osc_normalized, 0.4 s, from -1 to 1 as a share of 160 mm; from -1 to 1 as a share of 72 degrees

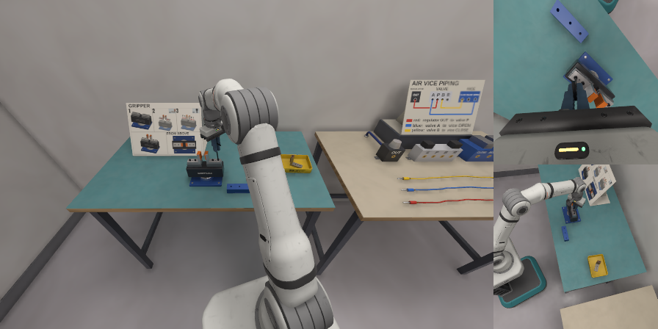R 672 69 188, 0 0 -100, -51 86 0, 4. Base. Head -17 41. Camera 4 126 669, 72 -21 -66, -29 -96 0

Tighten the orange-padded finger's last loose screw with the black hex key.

[0.001, -0.001, -0.005, 0.001, 0.001, 0.641, 1.00, 0.000, 0.000, 0.000, 0.000, 0.000]
